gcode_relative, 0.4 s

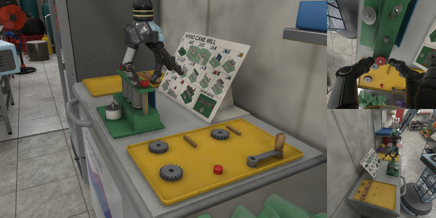R 470 -312 1043, -1 0 -100, 99 -16 -1, 39, tips 0 -32 176, 30 124 157, 0 30 178, -30 122 159. Base. Camera -67 -924 1286, 65 65 -39, 70 -71 0

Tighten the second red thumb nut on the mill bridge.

G91 G1 X-0.5 Y1.4 Z-1.4 A-0.2 B-0.4 C39.1 S38.3
